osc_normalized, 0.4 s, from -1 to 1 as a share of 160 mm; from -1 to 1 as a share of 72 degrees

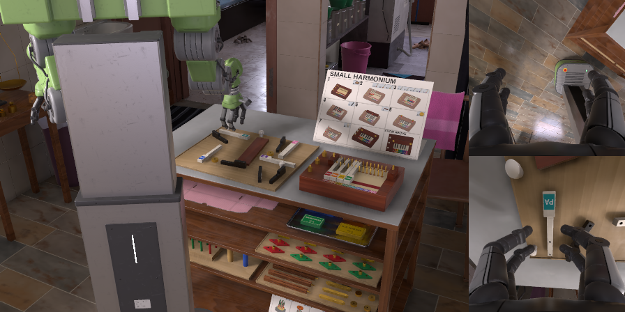R 672 -294 845, 14 -2 -99, -81 58 -13, 44, tips 18 -30 147, 18 30 147, -18 30 147, -18 -30 147. L 399 349 1011, 0 0 -100, 0 -100 0, 126, tips 18 74 147, 18 -74 147, -18 -74 147, -18 74 147. Base. Camera -1350 -281 1715, 89 0 -45, -2 -100 -4

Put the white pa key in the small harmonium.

[0.001, 0.003, -0.198, 0.000, 0.000, -0.003, 0.83, 0.000, 0.087, 0.000, 0.000, -0.083, 0.001, 0.000, -0.083, 0.001, 0.000, 0.073, 0.000, 0.000, 0.000, 0.000, 0.000, 0.000, 0.000, -1.00, 0.000, 0.000, 0.000, 0.000, 0.000, 0.000, 0.000, 0.000, 0.000, 0.000, 0.000, 0.000, 0.000, 0.000, 0.000]
